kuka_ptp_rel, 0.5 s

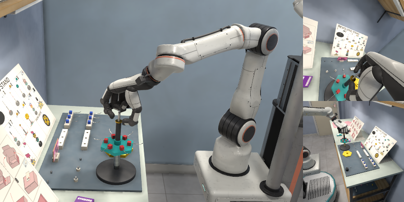R joints -31 -10 110 -62 78 63, 534 138 214, 10 3 -99, 76 -64 6, 21, tips 24 37 155, 24 96 156, 9 62 103, -14 56 89, -31 56 78. Torso joints 334. Base. Camera 543 1111 721, -11 -91 -40, -99 8 9

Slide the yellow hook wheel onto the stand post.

PTP_REL {A1 0.63, A2 -2.09, A3 0.21, A4 0.18, A5 1.29, A6 -2.29}
GRIP(20.7)
SET_middle({middle_x -0.2, middle_y -0.2, middle_z 1.1})
SET_ring({ring_x 0.4, ring_y 1.6, ring_z 3.3})
SET_little({little_x -0.1, little_y 0.2, little_z 3.6})
